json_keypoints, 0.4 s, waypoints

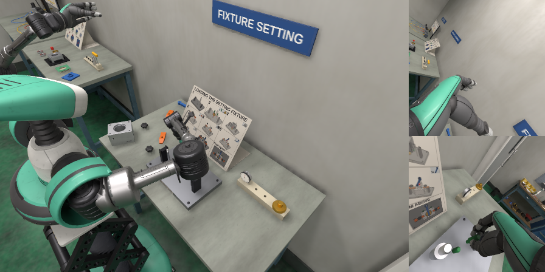R 473 -138 143, 1 0 -100, 21 -98 0, 6, tips 15 37 125, 24 56 125, 7 60 125, -10 43 56, -22 42 51. L 382 335 693, 96 -25 -10, -25 -97 -4, 96, tips 15 12 123, 21 -106 124, 4 -106 125, -13 -107 122, -28 -104 102. Base. Camera 8 -691 963, 50 53 -68, 73 -68 0
{"right": {"points": [471.7, -138.5, 262.6, 469.8, -125.4, 142.6, 475.4, -151.2, 142.6], "thumb": [15.3, 36.6, 124.5], "index": [24.0, 56.1, 124.9], "middle": [6.8, 59.9, 125.3], "ring": [-9.8, 42.7, 55.7], "little": [-21.9, 41.6, 50.8]}, "left": {"points": [266.1, 364.4, 704.7, 367.2, 278.7, 690.5, 396.3, 390.9, 695.0], "thumb": [15.0, 12.0, 123.1], "index": [21.1, -105.7, 124.2], "middle": [4.0, -106.2, 125.3], "ring": [-12.5, -106.9, 121.5], "little": [-28.1, -104.4, 102.2]}, "base": [0.0, 0.0, 0.000]}

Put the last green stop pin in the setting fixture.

{"right": {"points": [470.5, -50.0, 232.5, 471.7, -39.8, 112.5, 472.0, -59.8, 112.5], "thumb": [16.3, 53.7, 118.5], "index": [22.2, 49.8, 122.5], "middle": [5.9, 48.1, 119.6], "ring": [-10.6, 42.3, 56.0], "little": [-21.5, 41.6, 50.8]}, "left": {"points": [266.0, 364.8, 704.9, 367.0, 279.0, 690.7, 396.3, 391.2, 695.2]}, "base": [0.0, 0.2, 0.000]}
